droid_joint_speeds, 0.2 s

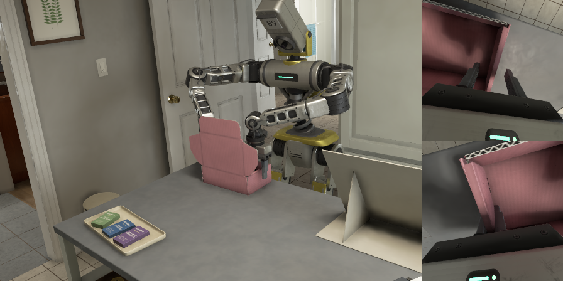R joints 95 24 -125 87 97 -57 58, 470 -128 876, 0 0 -100, -2 100 0, 9. L joints 85 27 -101 91 85 -77 66, 463 97 924, 1 0 -100, -2 100 0, 56. Torso joints 469. Base. Camera 1630 1032 1561, -67 -67 -31, -68 72 -9

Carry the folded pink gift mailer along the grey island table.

[0.01, 0.01, 0.00, 0.01, 0.01, -0.01, 0.00, 1.00, 0.43, 0.10, 0.12, 0.18, 0.39, -0.33, -0.56, 0.49, -0.006, 0.000, 0.000, 0.00]
